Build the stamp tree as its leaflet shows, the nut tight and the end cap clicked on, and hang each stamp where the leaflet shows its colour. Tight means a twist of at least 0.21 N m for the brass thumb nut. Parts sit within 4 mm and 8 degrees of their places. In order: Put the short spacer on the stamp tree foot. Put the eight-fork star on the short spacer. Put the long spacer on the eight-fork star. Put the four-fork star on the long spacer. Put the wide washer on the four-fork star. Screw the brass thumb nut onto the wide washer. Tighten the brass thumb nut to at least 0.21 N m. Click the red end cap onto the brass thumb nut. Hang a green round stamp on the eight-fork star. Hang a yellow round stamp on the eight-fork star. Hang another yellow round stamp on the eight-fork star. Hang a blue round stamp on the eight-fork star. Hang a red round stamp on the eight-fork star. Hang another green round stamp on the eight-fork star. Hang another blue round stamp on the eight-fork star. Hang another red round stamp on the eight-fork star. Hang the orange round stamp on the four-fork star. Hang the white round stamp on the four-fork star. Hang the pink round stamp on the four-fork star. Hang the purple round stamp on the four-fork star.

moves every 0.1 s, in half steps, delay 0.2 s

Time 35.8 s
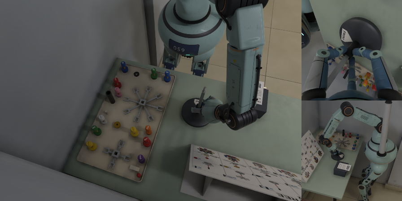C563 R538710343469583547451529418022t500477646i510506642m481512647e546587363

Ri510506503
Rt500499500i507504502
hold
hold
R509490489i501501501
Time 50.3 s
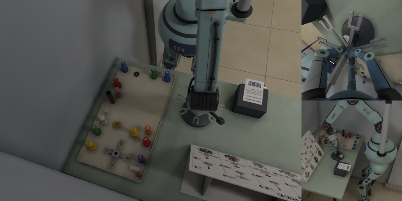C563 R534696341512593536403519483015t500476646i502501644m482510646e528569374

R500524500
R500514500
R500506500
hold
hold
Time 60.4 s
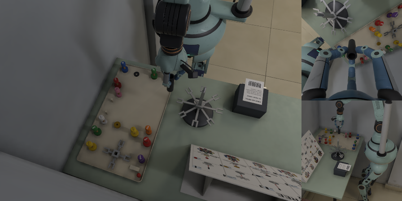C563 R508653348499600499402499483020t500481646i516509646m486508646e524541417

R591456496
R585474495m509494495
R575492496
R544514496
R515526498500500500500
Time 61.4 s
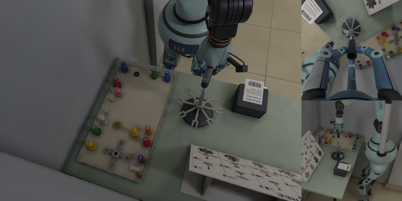C563 R535646346499600499402499483020t500481646i516509646m486508646e531539422

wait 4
R503508499499500497500
R505516499499500495500
R503526499
R500532500
R500536500
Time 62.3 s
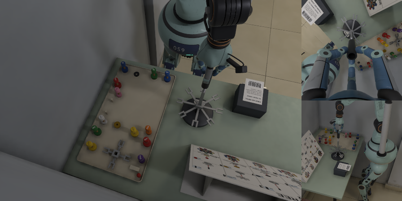C563 R536648346501600498402501483020t500481646i516509646m486508646e530539421

R500536500
R500528500
R500518500
R500514500
R500510500
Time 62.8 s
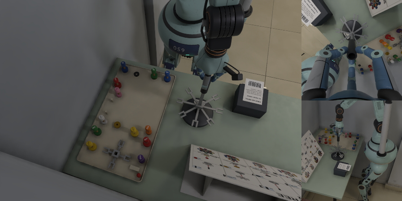C563 R536657346502600498402502483020t500481646i516509646m486508646e531541416

R500504500
hold
hold
R500514500t500509496i490493495m509495496
R500530500
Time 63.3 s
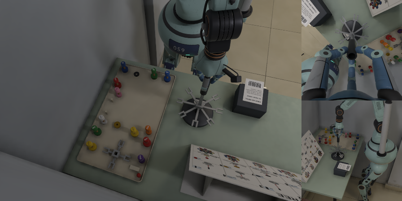C563 R536659346502600498402502483020t500481646i516509646m486508646e531541414

R500548500
R500564500
R500570500
R502568501
R500554500
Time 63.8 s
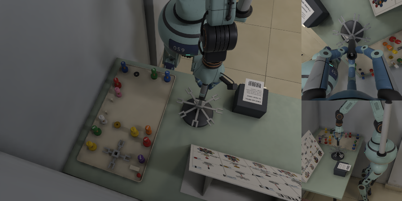C563 R536671346502600498402502483020t500481646i517509646m486508646e531544407

R499538502
R501526503
R502516501
hold
hold
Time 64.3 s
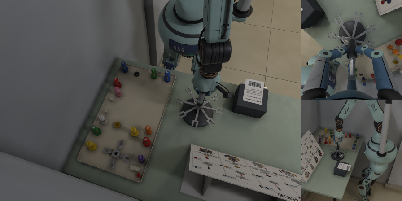C563 R536683346502600498402501483020t500482646i517509646m486509646e531549398

R500500500
hold
Rt500506497i492495496m506495497
Rt500502499i497498499m502498499
Rt500499500i501501500m499501500
Rt500497500i503502500m497502500
Rt500495500i504502500m496503500
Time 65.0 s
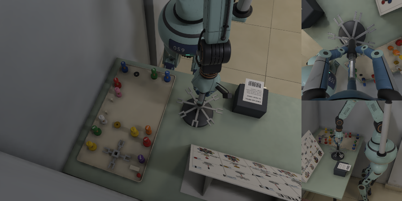C563 R536684346502600498402501483020t500481646i517509646m486509647e531550397

Rt500495500i505503500m493504500
Rt500497500i502501500m495502500
hold
hold
hold
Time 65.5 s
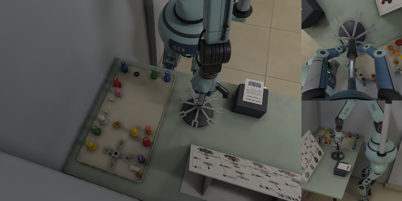C563 R536684346502600498402501483033t500475646i522512647m480512647e531550397

R500484500
R500462500
R500434500
R497414498t500496500i504502500m496502500
R485410482
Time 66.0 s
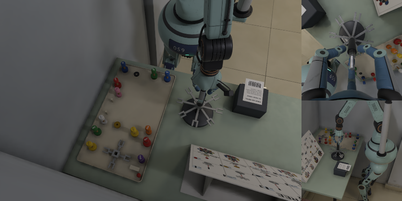C563 R536678346502600498402501483033t500475646i522512646m479512647e531548400

R469422463i503502500
R445464448
R426508444
R417538448
R416552457
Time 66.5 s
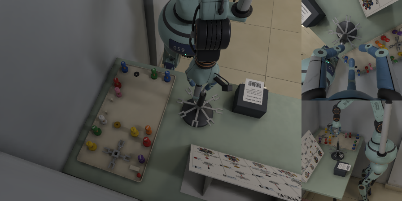C563 R527661338502600498402502483041t500471646i525514647m475514647e529543409

R418556462501500503500
R419556461
R417556460
R415556459
R413556458
